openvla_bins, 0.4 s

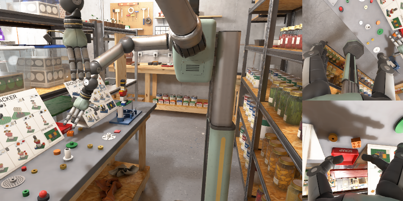R -420 115 1238, -43 89 16, 3 19 -98, 42, tips 0 -31 129, 23 103 129, 0 29 131, -23 103 129. L -258 -98 790, -1 97 26, -45 -23 86, 126, tips 0 76 145, 23 -74 147, 0 -74 147, -23 -74 147. Base. Camera 502, 1 -97 -25

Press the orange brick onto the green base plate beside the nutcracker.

118 152 118 129 113 125 84 128 128 128 128 128 128 128 128 128 128 128 128 128 128 128 128 128 128 255 128 128 128 128 128 128 128 128 128 128 128 128 128 128 128
